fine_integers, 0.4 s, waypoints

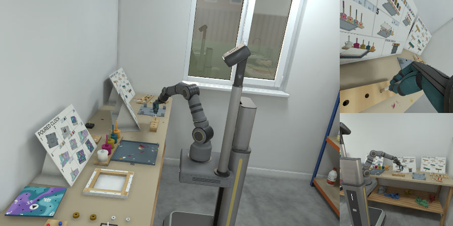R 388 -414 921, -1 0 -100, 62 -78 0, 0, tips 13 33 105, 17 45 106, 3 46 106. Base. Camera 225 1513 1625, 3 -94 -34, -99 -6 9
38759,-41375,92103,-29632,-10371,80,0,1275,3297,10456,1736,4470,10553,342,4639,10587,0,0,0

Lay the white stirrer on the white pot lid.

38746,-41413,96951,-29631,-10372,79,0,1266,3762,10292,1711,4298,10499,364,4443,10489,3,-22,0
